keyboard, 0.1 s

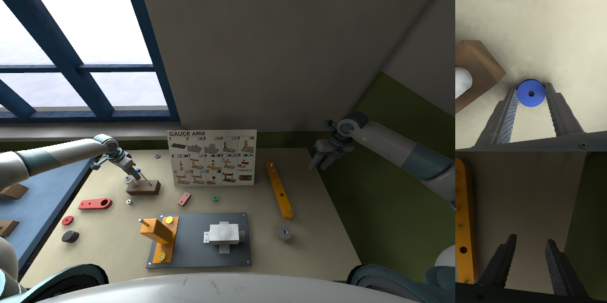R 421 593 400, 0 100 0, 100 0 2, 46. L -512 727 431, 0 100 0, -89 0 45, 43. Base. Head 0 50. Camera 734, 0 77 64, 100 0 0

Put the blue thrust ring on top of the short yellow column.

L> r9 x10
